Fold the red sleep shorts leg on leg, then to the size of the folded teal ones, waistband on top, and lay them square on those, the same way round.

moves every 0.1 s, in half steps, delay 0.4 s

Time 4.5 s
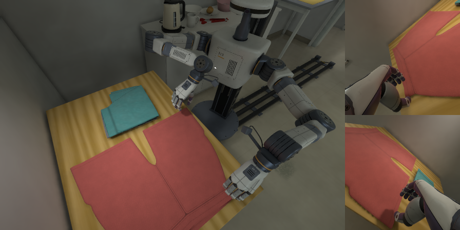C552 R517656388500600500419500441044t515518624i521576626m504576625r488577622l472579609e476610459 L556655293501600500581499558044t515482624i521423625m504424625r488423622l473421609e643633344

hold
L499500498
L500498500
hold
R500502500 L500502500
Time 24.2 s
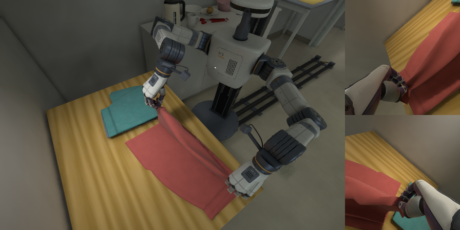C552 R487624364512599508418514445000t517546621i519561626m503555624r488552622l473554609e488589454 L557646293512599508582486555000t519454622i519439626m504446625r488450622l472448609e633627343

R545474529499500503500 L521488513
R545476529 L519490514499500503500
R541480531498500501500 L518492512
R538484528 L516494513498500501500
R536486524499500503500 L515496511
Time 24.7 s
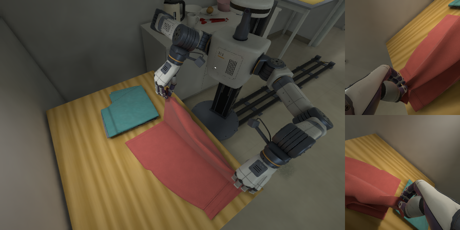C552 R498616372510599507417512445000t517546621i519561626m503555624r488552622l473554609e488584460 L561643296509599506582489556000t519454622i519439626m504446625r488450622l472448609e639628344

R533488521 L515496509498500501500
R528490521 L514496507
R516494513
L503498501501500502500
hold
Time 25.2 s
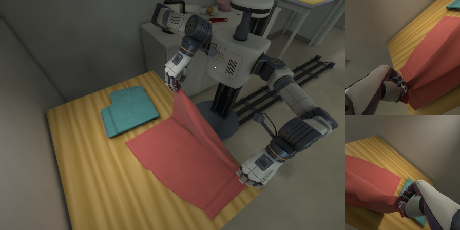C552 R508612378508600505417510445000t517546621i519561626m503555624r488552622l473554609e489579463 L565641299508600505582490556000t519454622i519439626m504446625r488450622l472448609e645628344

hold
hold
hold
hold
hold
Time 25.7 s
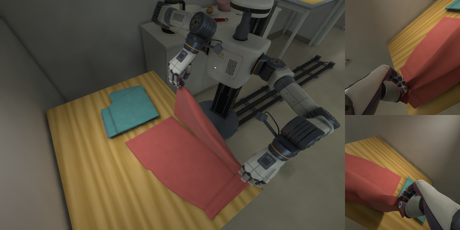C552 R510611380508600505417510445000t517546621i519561626m503555624r488552622l473554609e489578464 L567641299507600505583491556000t519454622i519439626m504446625r488450622l472448609e647628345

hold
hold
hold
hold
hold
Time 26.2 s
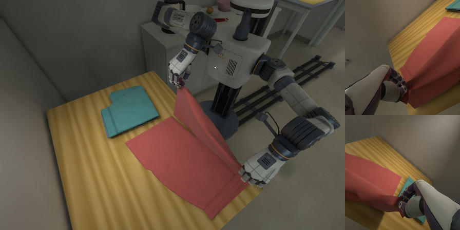C552 R511611380508600505417510445000t517546621i519561626m503555624r488552622l473554609e489578464 L567641299507600505583491556000t519454622i519439626m504446625r488450622l472448609e647628345

hold
hold
hold
hold
R494506496 L497504499
R488514492 L494506496
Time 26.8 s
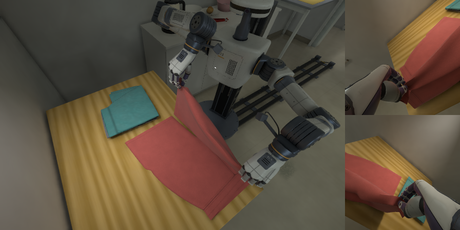C552 R511611380508600505417510445000t517546621i519561626m503555624r488552622l473554609e489578464 L567640299507600505583491556000t519454622i519439626m504446625r488450622l472448609e647628345

R482520488 L491510495499500498500
R481522486 L491510493
R479524485 L491512493501500497500
R479526485 L491512493
R476528484501500497500 L488512492
R473530483 L488514492
R473530481 L488514492
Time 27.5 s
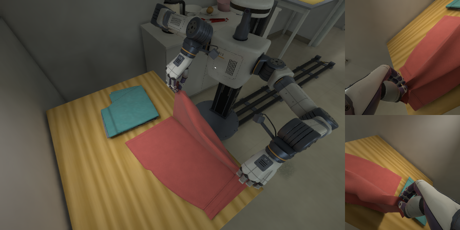C552 R507615378508600506417510445000t517546621i519561626m503555624r488552622l473554609e488580463 L565642298508600505583491556000t519454622i519439626m504446625r488450622l472448609e645629344

R472532479 L488516492501500497500
R472534479 L487516490
R469536478501498497500 L485516491
R469538478 L485516489502500499500
R469536478 L486516488
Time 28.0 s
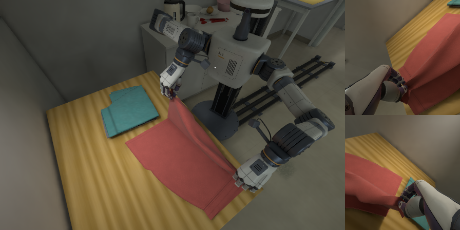C552 R501622374509599506417511445000t517546621i519561626m503555624r488552622l473554609e486584461 L562646296509599505582490556000t519454622i519439626m504446625r488450622l472448609e643630344

R469536478 L486518488501500497500
R469536478 L485518491
R468538476501500497500 L485518491
R467538477 L485516491
R467538477 L485516489502500499500
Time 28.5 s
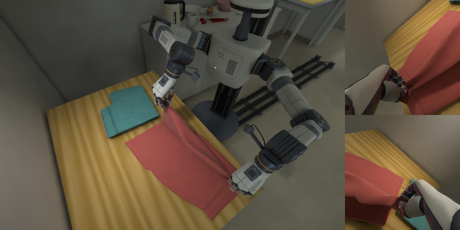C552 R493632368511599507418513444000t517546621i519561626m503555624r488552622l473554609e484591458 L559650294511599507582487555000t519454622i519439626m504446625r488450622l472448609e637631344

R469536478 L485516489
R469536478500500500500 L485516489501500497500
R469536478502500499500 L485516491
R469534478 L487516490
R472532479499500498500 L487516490501498497500
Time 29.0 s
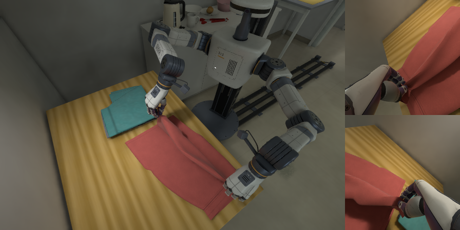C552 R486640363512599508418514444000t517546621i519561626m503555624r488552622l473554609e483596455 L555654292512599508582486555000t519454622i519439626m504446625r488450622l472448609e634631343

R473532481499500498500 L487516490
R474532480 L488514492
R475530482 L488512492
R478528483500500500500 L491512493
R479526485 L489510494502500499500
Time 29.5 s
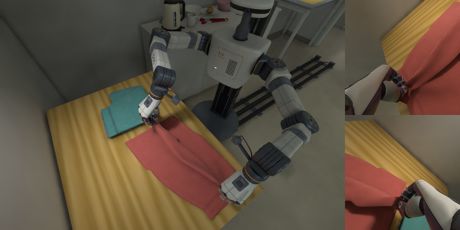C552 R479648358513599509419516444000t517546621i519561626m503555624r488552622l473554609e484602451 L552658289513599509582484555000t519454622i519439626m504446625r488450622l472448609e629632343

R479524485502500499500 L489510494
R481520486 L491510493
R485518489 L495508493
R491510495 L497506497
hold
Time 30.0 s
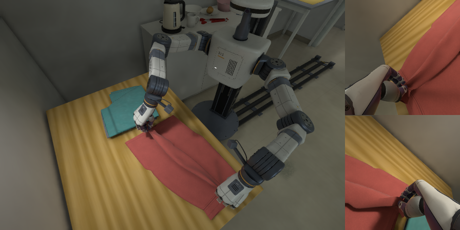C552 R473655354514599509419516444000t517546621i519561626m503555624r488552622l473554609e485607447 L549661287514599510581483555000t519454622i519439626m504446625r488450622l472448609e625632344

L498500501499500498500
R500500500
hold
hold
hold
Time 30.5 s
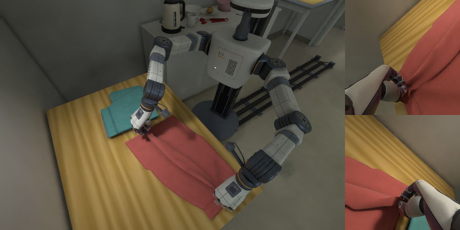C552 R471658352514599510419517444000t517546621i519561626m503555624r488552622l473554609e487609445 L548663287514599510581483555000t519454622i519439626m504446625r488450622l472448609e623633344

hold
R494504496 L498500496
R489508494 L496502495
R483512490 L491504493
R479514487 L488506492
R479514485499502498500 L487506490
R477514486 L487508490
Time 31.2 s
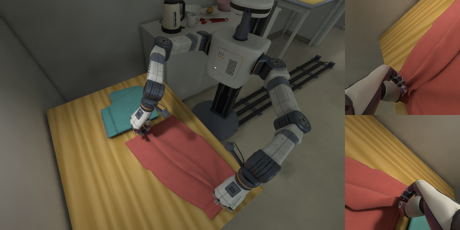C552 R470659351514599510419517444000t517546621i519561626m503555624r488552622l473554609e487610444 L548663286515598509581482555000t519454622i519439626m504446625r488450622l472448609e621632344

R477516486 L487508490
R477516486 L487506490
R480512489 L488504492
R484510492 L492504492
R491506495
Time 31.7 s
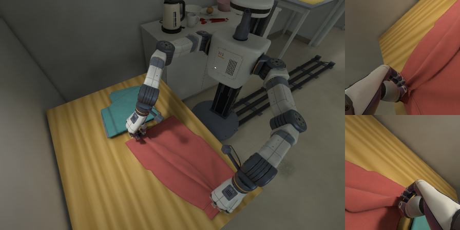C552 R464662348515598510419518445000t517546621i519561626m503555624r488552622l473554609e491614440 L545664284515598510581482555000t519454622i519439626m504446625r488450622l472448609e617632345

hold
L500500500
R498500501
hold
hold
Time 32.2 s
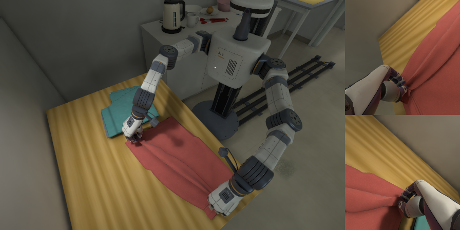C552 R461664346515598509419518445000t517546621i519561626m503555624r488552622l473554609e494616436 L543665283515598510581482555000t519454622i519439626m504446625r488450622l472448609e613631345

Rt503528483i501475489m501492496l500501500 Lt501471482i500526489m501509495r500499500l500499500
Rt501513494i501484495m501497499r500503500l500504500 Lt499486493i501516494m500503498r500495500l500495500
Rt499495502i502495499m501503501r500507500l500507500 Lt496505501i501505498m500496500r500492500l500491500
Rt498488503i503499499m500505501r500508500l500507500 Lt495513503i500500499m500495500r500491500l500493500
Rt497487503m500504501l500505500 Lt494513503m500496500l500494500
Rt498489502 Lt495510502m500497501
Rt499497500 Lt498504500m500499500
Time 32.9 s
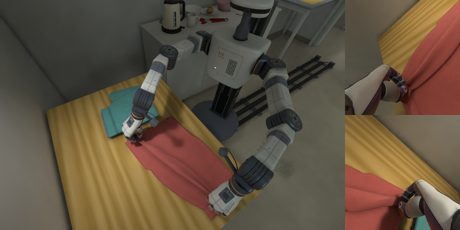C552 R461664346515598509418517445000t518545621i519561626m504556624r488554622l473557609e494616436 L543665283515598509581482555000t520455622i521440626m504444625r488447622l472445609e614631345

Lt500499500l500499500
Rt500496500i500506501m500506500r500506500l500506500 Lt501504500i500494500m500495500r500493500l500493500
Lt501504500
Ri500505500 Lr500495500
Ll500499500
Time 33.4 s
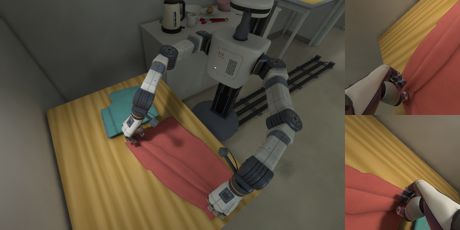C552 R461664346515598509418517445014t515531625i521560625m504560625r488561622l473563609e494616436 L543665283515598509581482556015t514469625i521439625m504439626r488440622l472438609e614631345

hold
hold
Rt500494500i500506500m500506500r500506500l500506500 Lt500506500i500494500m500494500r500494500l500494500
R500498500 L500498500
Rt500490500i500510500m500510500r500510500l500510500 Lt500510500i500491500m500490500r500491500l500491500
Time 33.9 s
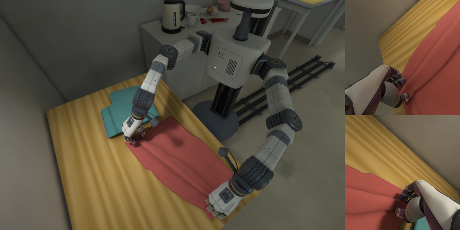C552 R461664346515598509418517445024t515527625i521566625m504566625r488567622l473569609e494616436 L543665283515598509581482555023t515472625i521433625m504434626r488433622l472431609e614631345

R500496500t500492500l500508500 L500496500t500508500i500493500m500492500r500493500l500493500
R500496500t500491500i500508500m500508500r500508499l500509500 L500496500t500509500i500492500m500492500r500492500l500492500
R500496500t500491500i500508500m500508500r500508499l500507500 L500496500t500509500i500492500m500492500r500492500l500493500
R500496500t501491500i500508500m500508500r500508500l500507500 L500496500t500508500i500492500m500492500r500492500l500493500
R500496500t501492500i500508500m500508500r500508500l500506499 L500494500t500508500i500492500m500492500r500492500l501493499
R500494500 L500494500
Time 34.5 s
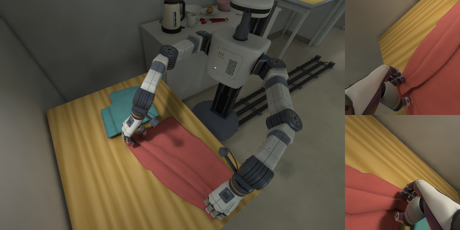C552 R461664346515598509418517445048t514515625i521578625m504578626r488579622l473582609e494616436 L543664283515598509581482555048t515484625i521422625m504422626r488421622l472419609e613631345

R500494500l500503499 L500494500
R500494500 L500496500l500498500
R500496500l500501500 L500494500
R500496500l500499501 L500494500l499500500
R500496500l500499500 L500494500
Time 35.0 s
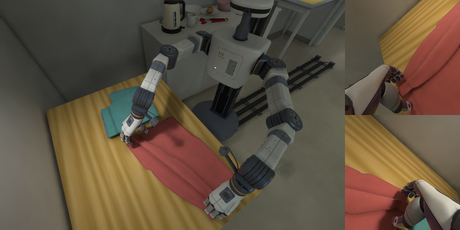C552 R461663346515598509418517445068t515505625i521589625m504589626r487589621l472590608e495616436 L543663283515598509581482556068t515495625i521411626m504412626r487411622l473410608e613630345

R500494500 L500496500
R500494500 L500496500
L500496500
hold
hold
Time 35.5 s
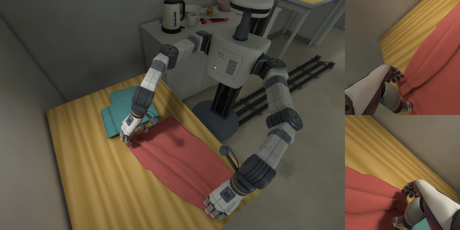C552 R461661346515598509418517445069t515505625i521589625m504589626r487589621l473589609e495615436 L543662283515598509581482556069t515495625i521411626m504411626r487411622l472409608e613630345

hold
R500500500496500506500t500498500i500502500m500502500r500502500l499506498 L502502499497502508500t500502500i500498500m500497500r500497500l500498499
R503502501492500512500t500495500i500505500m500505500r500505500l499507498 L502502499493502514500t500505500i500495500m500495500r500495500l500496498
R502502504490500517500l499507498 L506502498490500517500e553522491
R503502503487500521500t500494500i500505500m500506500r500506500l500506498 L503502497487500521500t500506500i500494500m500494500r500494500l500495498
R501504502485500521500i500504500 L505504496485500521500
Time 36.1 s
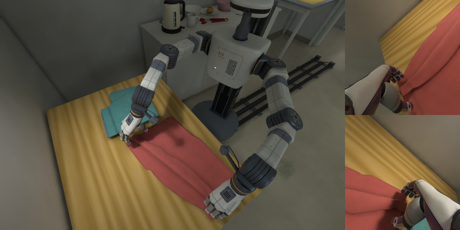C552 R461661346515598509418517445069t515504625i521589625m504589626r487589621l473588610e495615436 L543661283515598509581482555069t515495625i521411626m504411626r487411622l472409608e613629345

R501506502484500524500t500494500i500506500m500506500r500506500l500505498 L503504497486500523500t500506500i500495500m500494500r500494500l500496498
R501506502486500523500 L500504496486500523500l500497499
R501506502485500521500t500495499i500505500m500505500r500505500l500504498 L500506496486500523500t500505499i500495499m500495499r500495500l500496498
R500508500484498520500 L498506496486500523500i500497500
R497510497486498519500t500496499i500503499m500504500r500504500l500504498 L498508494485500521500t500504499i500496499m500496500r500496500l500498499
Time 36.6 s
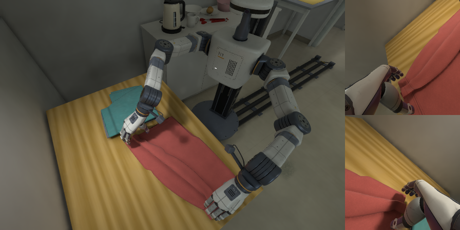C552 R461662346500600500417501444084t515497625i521596625m504596626r487597621l472597606e487612443 L543662282501600500583499556084t515503625i521403626m504403626r487403622l472403606e625635344

R494508496488500518500 L495506493486500519500
R492508497490502517500t500498499i500503499m500503499r500503500l500502499 L493508494490500517500t501503499i500497499m500497500r500497500l500495497
R492506497491500515500 L493506494493500514500
R494506496493500509500t500499500i500501500 L491506495494500511500
R491502493496500506500m500501500 L489502494
